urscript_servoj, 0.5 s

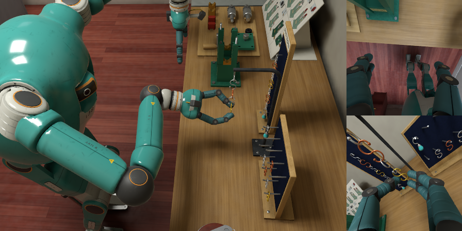R joints 83 44 -71 122 -6 -93 -141, 589 -59 183, 97 2 -25, -14 -77 -62, 13, tips 0 -16 145, 12 15 147, -12 14 147. L joints 103 74 -57 117 -76 100 -21, 434 200 229, 0 0 -100, 0 -100 0, 126, tips 0 75 145, 12 -74 147, -12 -74 147. Torso joints 412. Base. Camera 514 -759 940, -9 66 -74, 100 7 -6
servoj([1.4557, 0.7758, -1.2352, 2.1279, -0.1055, -1.6225, -2.4600]) # right
rq_move(228) # right
set_thumb([0.000, -0.016, 0.145]) # right
set_index([0.012, 0.015, 0.147]) # right
set_middle([-0.012, 0.014, 0.147]) # right
servoj([1.8007, 1.2927, -1.0020, 2.0434, -1.3303, 1.7422, -0.3676]) # left
rq_move(0) # left
set_thumb([0.000, 0.075, 0.145]) # left
set_index([0.012, -0.074, 0.147]) # left
set_middle([-0.012, -0.074, 0.147]) # left
set_torso([0.412])
set_base([0.000, 0.000, 0.0000])

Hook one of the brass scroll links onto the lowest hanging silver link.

servoj([1.4512, 0.7744, -1.2397, 2.1245, -0.1125, -1.6199, -2.4558]) # right
rq_move(231) # right
set_index([0.012, 0.013, 0.146]) # right
